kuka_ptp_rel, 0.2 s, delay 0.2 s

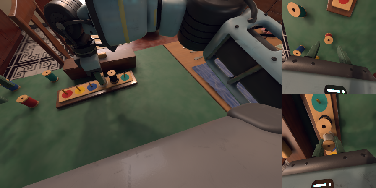R joints 139 0 -98 73 -75 86 -23, 538 63 839, -1 1 -100, -100 -8 0, 33. L joints 151 60 -106 99 103 -94 -47, 527 360 881, 0 0 -100, -100 -9 0, 57. Torso joints 252. Base. Camera 227 -21 1138, 52 -16 -84, -30 -96 0

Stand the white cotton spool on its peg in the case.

R: PTP_REL {A1 -0.39, A2 0.01, A3 -0.23, A4 0.10, A5 -0.31, A6 -0.35, A7 0.06}
R: GRIP(23.1)
